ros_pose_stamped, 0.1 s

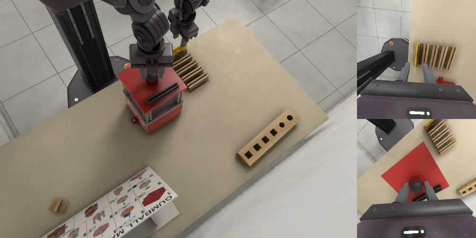R 433 4 1065, 0 -1 -100, 58 82 0, 40. L 319 218 932, -8 0 -100, 100 -5 -8, 34. Base. Camera 767 -237 1783, -23 27 -93, 64 77 7
right_pose: {position: {x: 0.4330, y: 0.0040, z: 1.0649}, orientation: {x: 0.302, y: 0.953, z: -0.003, w: 0.002}}
right_gripper: {position: 0.0404}
left_pose: {position: {x: 0.3186, y: 0.2180, z: 0.9323}, orientation: {x: -0.725, y: -0.688, z: 0.028, w: 0.027}}
left_gripper: {position: 0.0344}
base: {forward: 0.0000, left: 0.0000, turn_left: 0.000}

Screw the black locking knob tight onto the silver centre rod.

right_pose: {position: {x: 0.4333, y: 0.0037, z: 1.0646}, orientation: {x: 0.303, y: 0.953, z: -0.003, w: 0.002}}
right_gripper: {position: 0.0004}
left_pose: {position: {x: 0.3186, y: 0.2180, z: 0.9324}, orientation: {x: -0.725, y: -0.688, z: 0.028, w: 0.028}}
